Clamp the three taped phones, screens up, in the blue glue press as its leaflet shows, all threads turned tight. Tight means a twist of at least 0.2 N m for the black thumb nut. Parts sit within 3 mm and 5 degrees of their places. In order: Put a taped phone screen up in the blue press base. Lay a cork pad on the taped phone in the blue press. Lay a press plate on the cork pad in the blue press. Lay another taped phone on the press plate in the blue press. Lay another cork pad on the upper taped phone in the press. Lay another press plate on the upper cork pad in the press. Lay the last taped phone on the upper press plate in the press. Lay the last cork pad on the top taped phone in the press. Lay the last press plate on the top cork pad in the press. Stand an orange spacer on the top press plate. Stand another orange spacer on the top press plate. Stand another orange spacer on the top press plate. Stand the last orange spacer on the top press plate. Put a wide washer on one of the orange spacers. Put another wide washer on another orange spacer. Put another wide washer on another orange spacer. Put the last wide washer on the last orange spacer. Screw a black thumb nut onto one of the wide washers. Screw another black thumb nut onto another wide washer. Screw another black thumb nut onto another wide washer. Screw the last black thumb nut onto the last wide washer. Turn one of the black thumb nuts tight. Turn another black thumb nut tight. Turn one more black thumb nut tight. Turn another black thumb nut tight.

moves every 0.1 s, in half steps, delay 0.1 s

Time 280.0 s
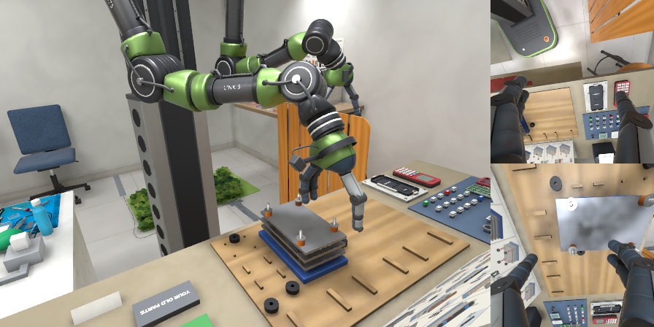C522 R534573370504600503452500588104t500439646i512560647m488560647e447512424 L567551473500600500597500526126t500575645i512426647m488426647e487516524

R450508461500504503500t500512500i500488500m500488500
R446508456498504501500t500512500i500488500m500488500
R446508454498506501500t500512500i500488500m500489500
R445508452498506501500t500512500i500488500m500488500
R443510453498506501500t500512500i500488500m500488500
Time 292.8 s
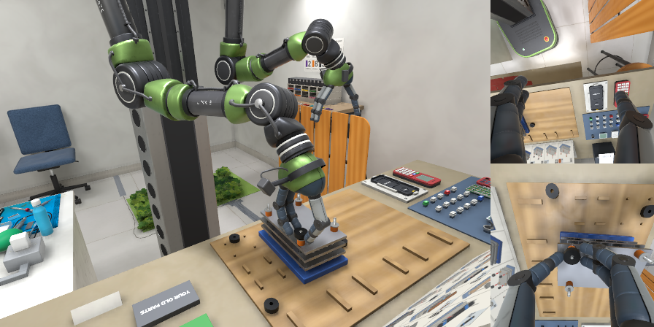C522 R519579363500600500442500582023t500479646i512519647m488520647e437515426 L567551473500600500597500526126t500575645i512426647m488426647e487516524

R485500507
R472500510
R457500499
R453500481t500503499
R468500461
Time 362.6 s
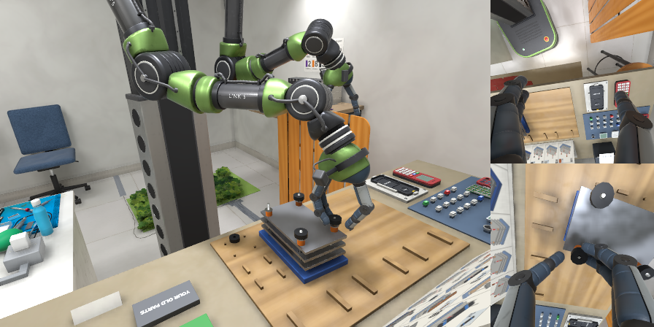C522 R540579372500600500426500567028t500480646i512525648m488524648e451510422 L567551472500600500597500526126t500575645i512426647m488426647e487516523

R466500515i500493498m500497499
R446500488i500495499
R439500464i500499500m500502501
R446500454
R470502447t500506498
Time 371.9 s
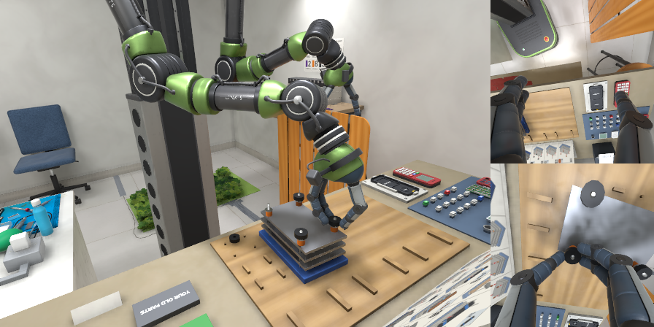C522 R538580372501600500428501569018t500481646i512516647m488517647e448511423 L568551473500600500597500526126t500575645i512426647m488426647e487516524

R497500500500504500500t500524489i500486494m500485493
R496500501500524500500
R497498503500548500500t500525488i500485494m500483493
R495498504500566500500t500526487i500483493m500481492
R495498504500576500500
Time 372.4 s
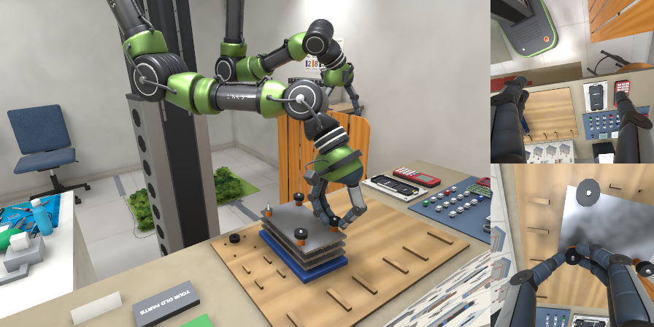C522 R538580372501600500436500577014t500483645i512513645m488515646e449511423 L568551473500600500597500526126t500575645i512426647m488426647e487516524

R497498503500578500500
R497498503500580500500
R497498503500580500500
R497498503498580501500
R497498503498578501500
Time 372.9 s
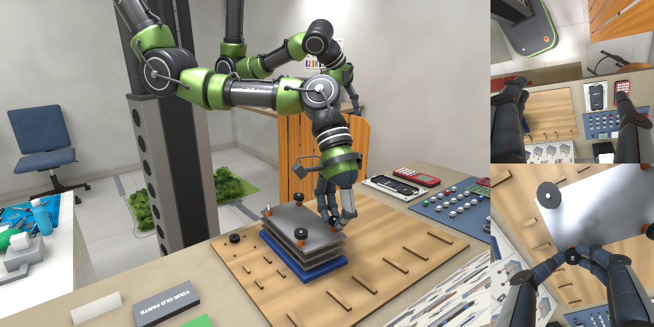C522 R538580372501600500484500599014t500483645i512513645m488515646e456508423 L567551473500600500597500526126t500575645i512426647m488426647e487516524

R497498503498578501500
R497496503500578500500
R497496503501578502500
R497498503501578502500
R498498501501578502500
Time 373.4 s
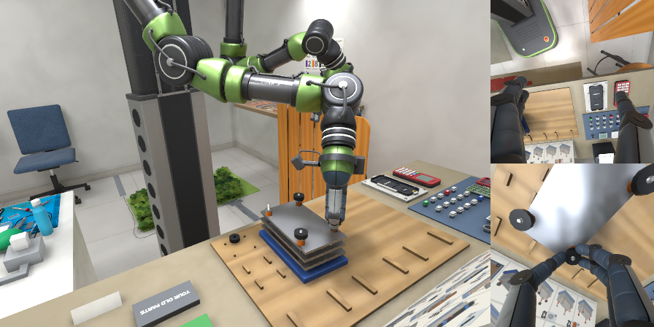C522 R538580372501600500538500593013t500483645i512513645m488515646e466502420 L567551473500600500597500526126t500575645i512426647m488426647e487516524

R498496501500578500500
R497496503500574500500
R498496501500554500500
hold
R498496501500512500500
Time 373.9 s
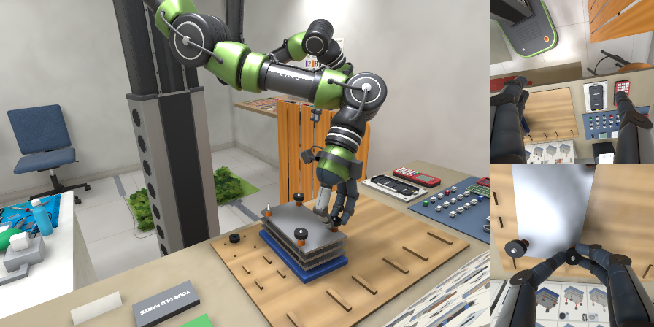C522 R538580372501600500579500562013t500483645i512513645m488515646e476493414 L567551473500600500597500526126t500575645i512426647m488426647e487516524

hold
hold
hold
R498498501500496500500t500513495i500491497m500490497
R497498503500494500500t500501500i500499500m500499500
Rt500499500i500501500m500501500
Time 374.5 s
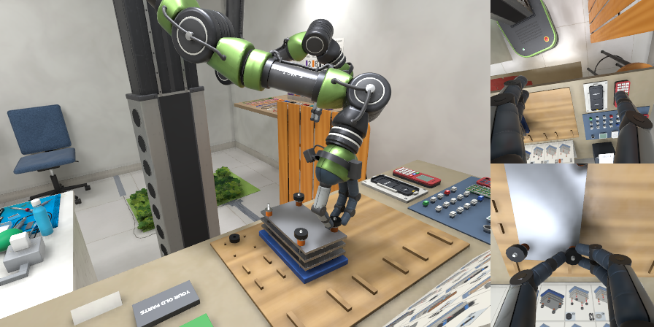C522 R538580372500600500582500558014t500483645i512514645m488515646e478492414 L567551473500600500597500526126t500575645i512426647m488426647e487516524

R497498503500490500500t500498500i500503500m500503500
R497498500500458500500t500497499i500504499m500504499
R498498501500418500500t500493500i500509500m500509500
R496498501500388500500t500491500i500509501m500509500
R494498502499374498500t500493500m500506500
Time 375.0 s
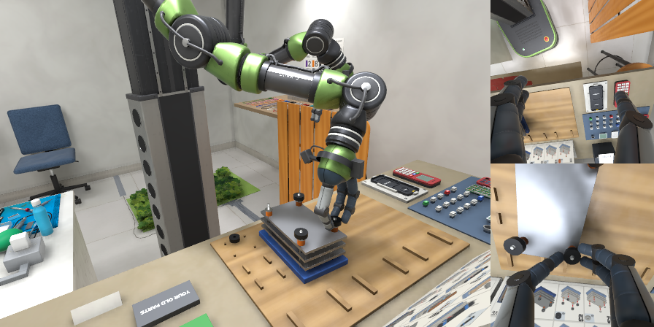C522 R538580372500600501568499573024t500478645i512518645m488520646e474496416 L568551473500600500597500526126t500575645i512426647m488426647e487516524

R493498501497370500500t500498501i500504501m500503501
R496498501499368498500
R497498500499368498500t500501500
R499500498499368498500
R497500497497370497500
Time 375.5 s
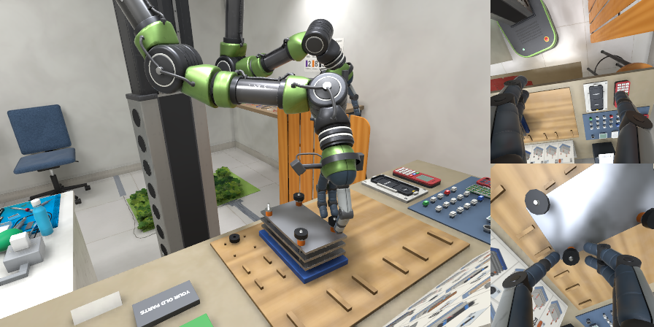C522 R538580373499600501485499599036t500473646i512525647m488526647e457508422 L567551473500600500597500526126t500575645i512426647m488426647e487516524

R497498497497376497500
R499498498499410496500
R499496498499448496500
hold
hold
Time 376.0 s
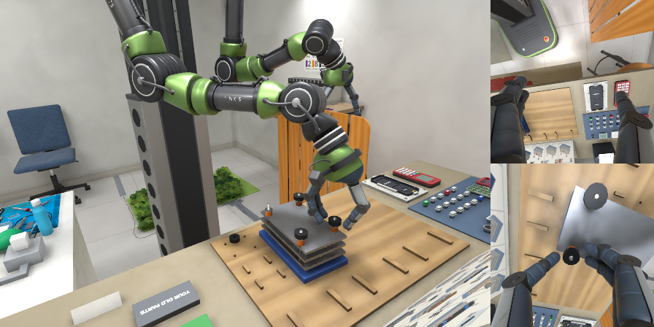C522 R537580373500600500421500562036t500473645i512525647m488526647e448511423 L567551473500600500597500526126t500575645i512426647m488426647e487516524

R498500501500500500500
hold
hold
hold
R498498501500502500500t500507500i500493500m500492499
R498498501500506500500t500511500i500489500m500488499
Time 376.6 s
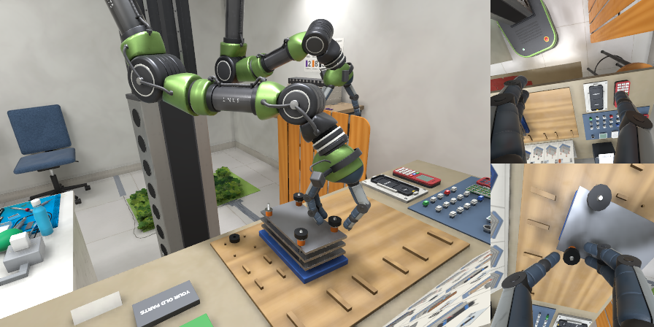C522 R538580372500600500420500560036t500473645i512525647m488526647e447511423 L567551473500600500597500526126t500575645i512426647m488426647e487516524

Rt500511500m500489500
Rt500505498i500495498m500495498
Rt500513494i500492496m500492496
R497500503500504500500t500522488i500485492m500485492
R497498503500522500500t500524488i500484493m500483493
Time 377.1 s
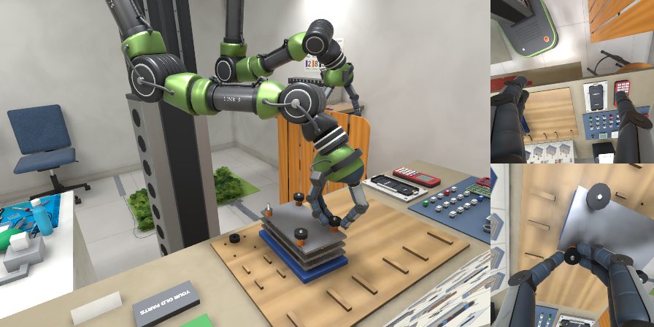C522 R538580372500600500422500562018t500481645i512515645m488516645e448511423 L568551473500600500597500526126t500575645i512426647m488426647e487516524

R497496503500546500500t500525488i500483493m500482493
R497496503500562500500
R497496503500572500500i500485494m500481493
R497496503500574500500m500481492
R497496503500574500500
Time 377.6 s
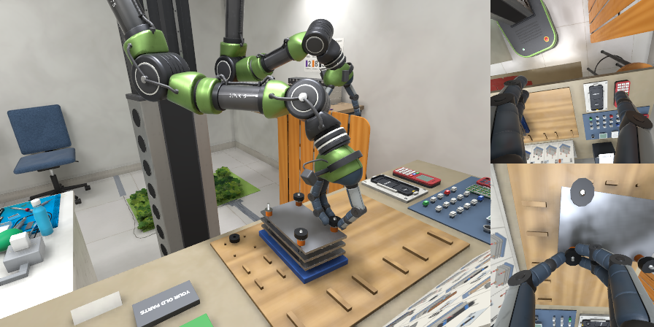C522 R538580372500600500442500582014t500483644i512513644m488516645e450510423 L567551473500600500597500526126t500575645i512426647m488426647e487516524

R497496503500574500500
R498496504498574501500
R500496503498574501500
R498496501498574501500
R498496501498574501500
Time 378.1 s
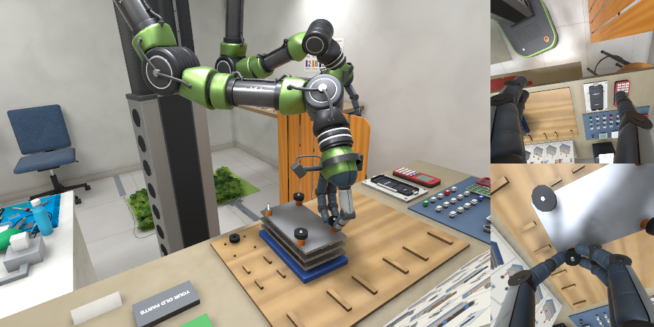C522 R538580372500600501490499600014t500483644i512512644m488515645e457507422 L567551473500600500597500526126t500575645i512426647m488426647e487516524

R498496501500576500500
R498496501500576500500
R498496501500574500500
R498496501498574501500
R498496501498574501500
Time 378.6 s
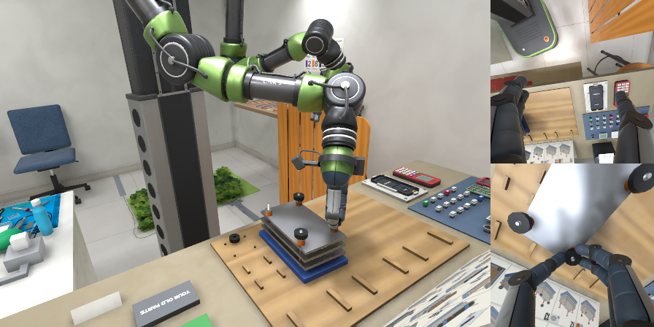C522 R537580372500600501541499591014t500483644i512513645m488516645e467501419 L567551473500600500597500526126t500575645i512426647m488426647e487516524

R498496501498574501500
R498496501500570500500
R498496501500550500500
R498496501500528500500t500523489m500480491
hold
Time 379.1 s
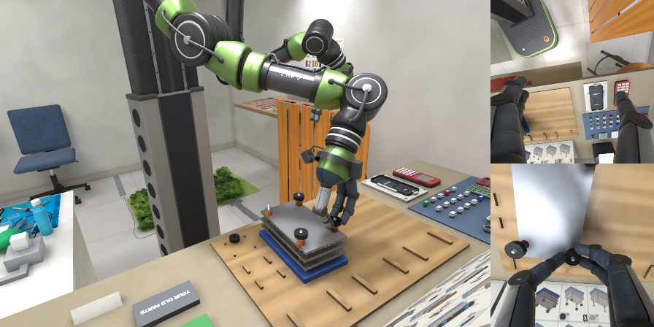C522 R537580373500600500579500561014t500483643i512513645m488516645e477493414 L567551473500600500597500526126t500575645i512426647m488426647e487516524

hold
hold
R498496501500498500500t500517493i500489496m500485494
R498496501500496500500t500506498i500496499m500495498
Rt500499500i500501500m500501500
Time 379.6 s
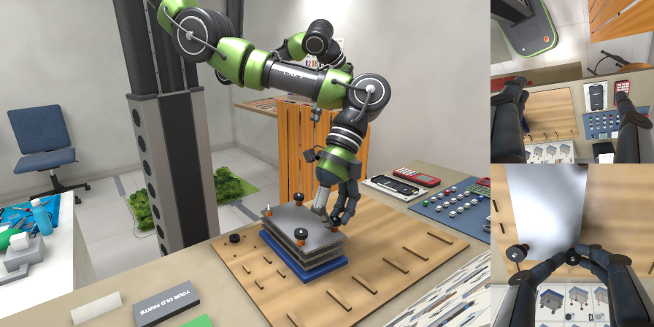C522 R538580373500600500581500558014t500483644i512513645m488515645e478492414 L567551473500600500597500526126t500575645i512426647m488426647e487516524

R498494501t500498500i500502500m500502500
R499476498500496500500t500497500i500503500m500503500
R497452500500494500500t500501500i500500499m500500499
R490422503500484500500t500499500i500502500m500502500
R476402509500474500500i500505500m500503500
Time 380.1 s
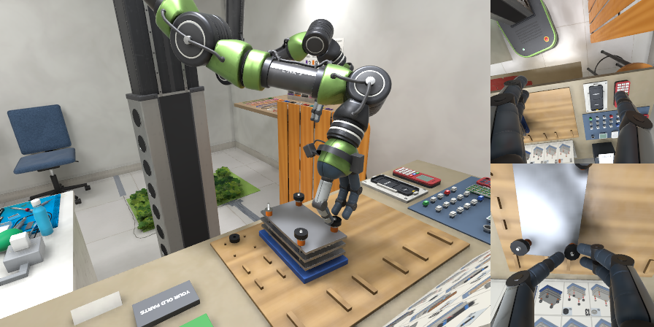C522 R538576372500600500579500561019t500480644i512515645m488518645e476493415 L568551473500600500597500526126t500575645i512426647m488426647e487516524

R454408517500462500500t500497501i500506501m500504501
R432426525500456500500t500497501i500506501m500504501
R412458531501454502500t500497501i500504501
R400480536501454502500i500503501
R391496538501452502500
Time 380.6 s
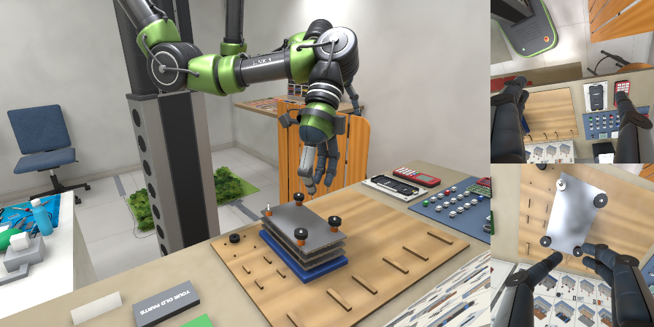C522 R527561376500600500560500580028t500477645i512522646m488522646e460506422 L567551473500600500597500526126t500575645i512426647m488426647e487516524

R390504539500452500500
R391508538500452500500
R394510538500452500500
R400516536500454500500
R406524534500454500500
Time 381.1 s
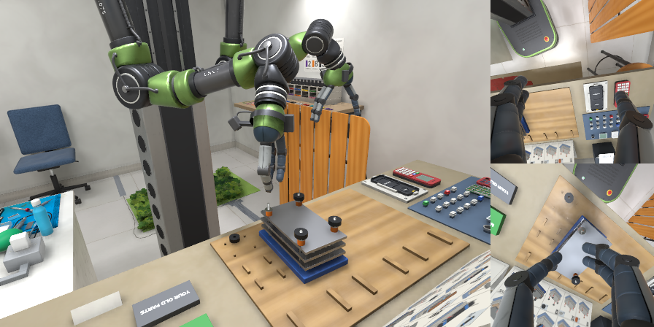C522 R506562384500600500530499595030t500476645i512523646m488523646e434516432 L567551473500600500597500526126t500575645i512426647m488426647e487516524

R416536530500454500500
R426548527500452500500
R438560523500452500500
R448570519500454500500
R460580515499456498500
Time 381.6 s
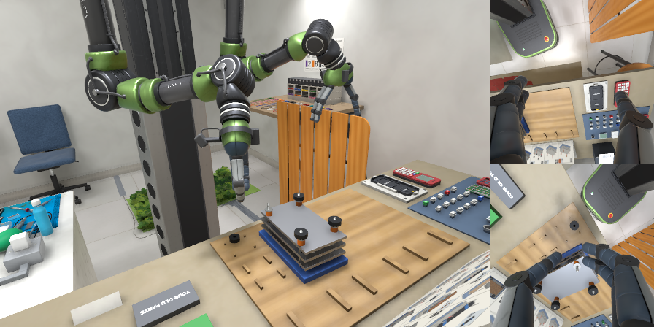C522 R491571390500600501497499600030t500476645i512523646m488523646e413517441 L567551473500600500597500526126t500575645i512426647m488426647e487516523

R472586513499458498500
R484578508499466498500
R491562505499474498500
R496538501499484498500
hold
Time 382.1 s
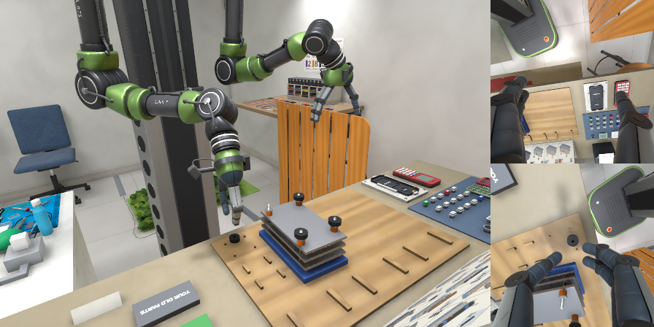C522 R486586391500600500472500596030t500476645i512523646m488523646e405516445 L567551473500600500597500526126t500575645i512426647m488426647e487516523

R498506501
hold
hold
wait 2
R497516503
R497534503
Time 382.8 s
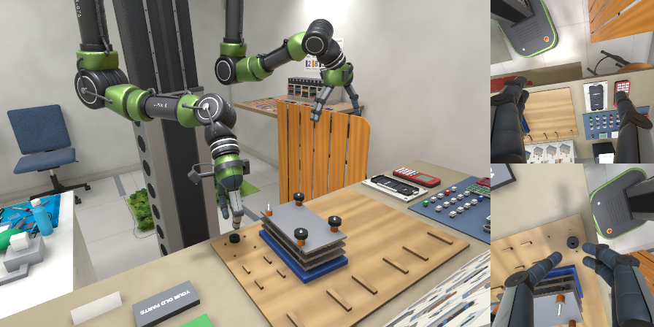C522 R486587391500600500470500595030t500476645i512523646m488523646e404516445 L567551473500600500597500526126t500575645i512426647m488426647e487516523

R496552501
R496558501
R496552501
R497542503
R498526501500500500500
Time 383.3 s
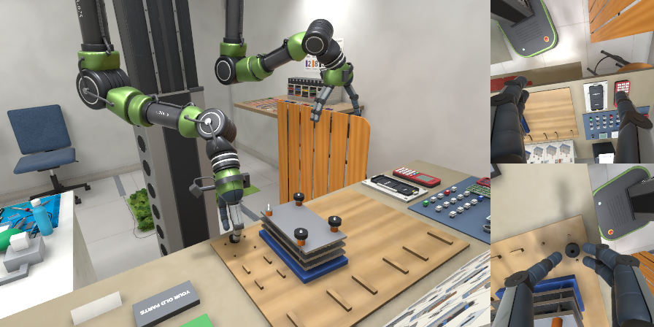C522 R485597391500600500470500595030t500476645i512523646m488523646e406517445 L567551473500600500597500526126t500575645i512426647m488426647e487516523

hold
hold
Rt500504500i500496500m500497500
Rm500496500
Rt500505500i500496500
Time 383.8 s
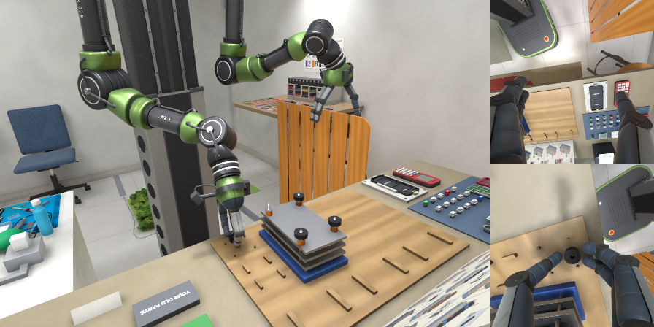C522 R486600391500600500470500595029t500477645i512523646m488522646e407517444 L567551473500600500597500526126t500575645i512426647m488426647e487516523

Rt500505500i500496500m500496500
Rt500505500i500496500m500496500
Rt500502500i500496500m500499500
Ri500501500
Rt500504498i500498499m500498499
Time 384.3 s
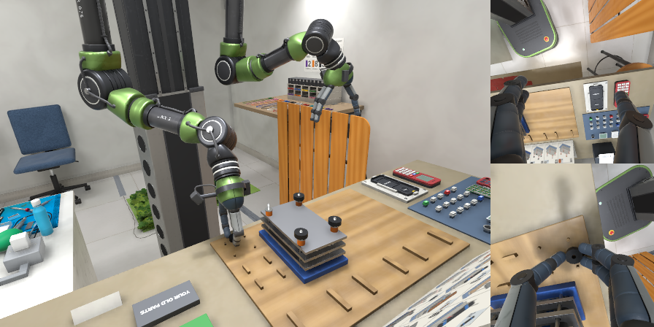C522 R486600391500600500470500595019t500482646i512518647m488519647e407517444 L567551473500600500597500526126t500575645i512426647m488426647e487516523

Rt500505498i500497499m500496499
Rt500504499i500497499m500497499
hold
hold
R500474500500496500500
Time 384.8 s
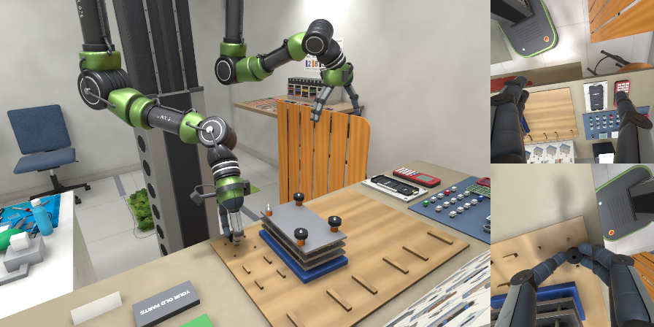C522 R485600391500600500470500595018t500483645i512518646m488519646e407517444 L567551473500600500597500526126t500575645i512426647m488426647e487516523

R501446502500490500500
R508408501500482500500
R520386502500476500500
R541378502500468500500
R566384505500464500500m500496499
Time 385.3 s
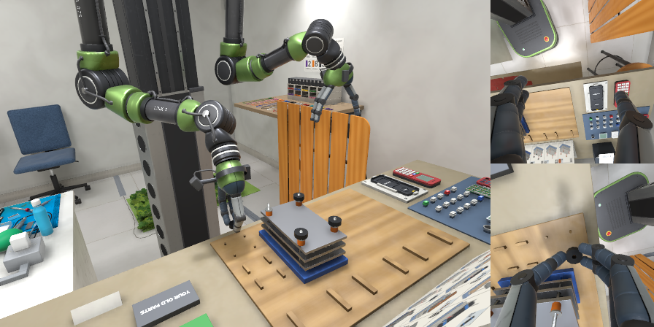C522 R487588391500600500463500593018t500483645i512518646m488519646e404516445 L567551473500600500597500526126t500575645i512426647m488426647e487516523

R593408506500460500500t500505498i500496499
R606436506500460500500t500504498i500497499
R593470506500464500500t500503499
R568494504502472499500
R537504503502484499500
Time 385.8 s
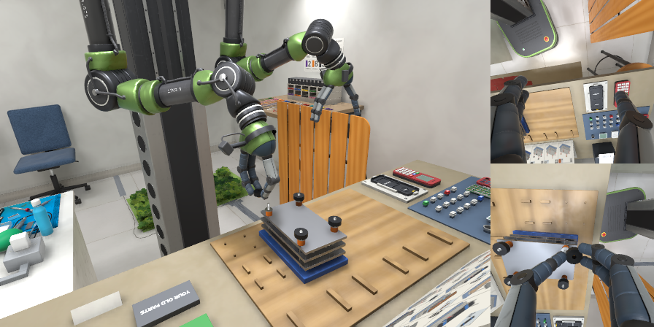C522 R504571392500600500440500580018t500483645i512517646m488519646e414518440 L567551473500600500597500526126t500575645i512426647m488426647e487516523

hold
hold
hold
hold
hold
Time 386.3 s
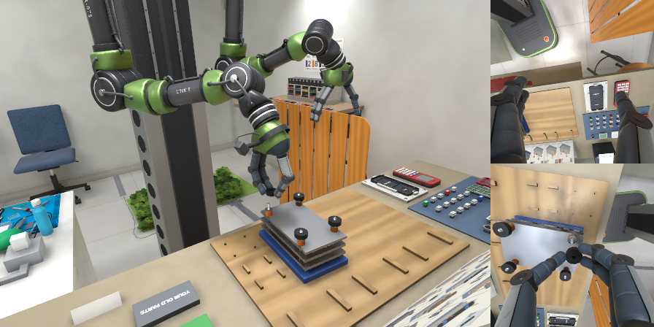C522 R509572392500600500434500575018t500482645i512517646m488518646e417518439 L567551473500600500597500526126t500575645i512426647m488426647e487516524

hold
R493500495
R487502490500500497500
R484504487502500496500
R485506489
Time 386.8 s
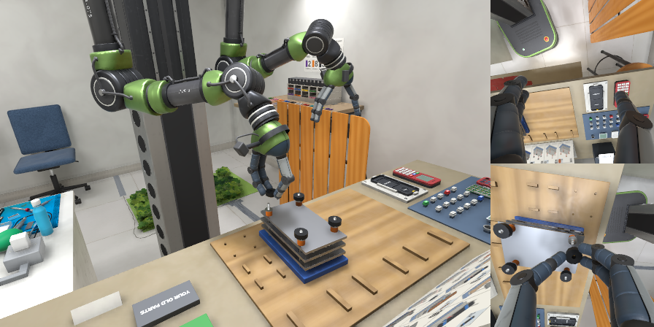C522 R508572392500600500434500575018t500482645i512517646m488518646e417518439 L568551473500600500597500526126t500575645i512426647m488426647e487516523

R491510492
R495514497
R497518500
R498518501
hold
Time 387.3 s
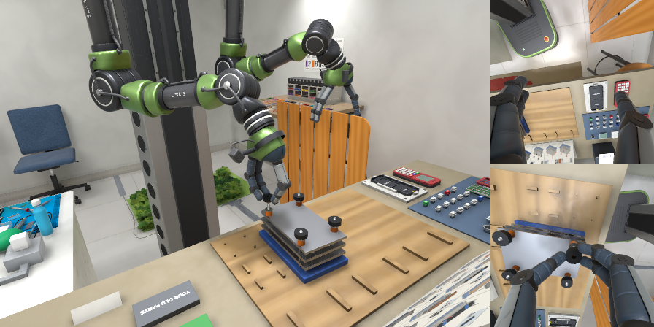C522 R507574390502600501434500575018t500482645i512517646m488518646e416518440 L567551473500600500597500526126t500575645i512426647m488426647e487516523

R498506501
hold
R498500501
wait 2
R498506501
R498514501t500503499i500499499m500497499
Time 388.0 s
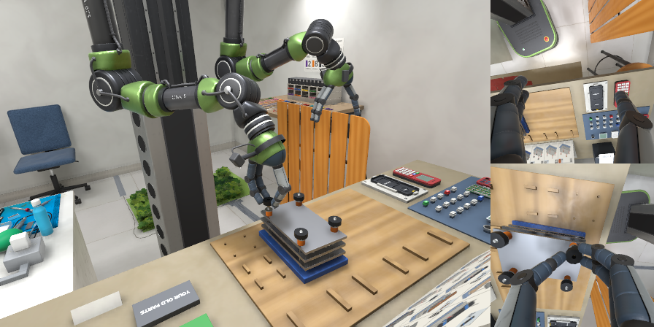C522 R507576390502600501434500575018t500482645i512517646m488518646e416518440 L567551473500600500597500526126t500575645i512426647m488426647e487516523

R498514501t500501500i500499500m500499500
Rt500499500i500501500m500501500
Rt500498500i500502500m500502500
hold
hold
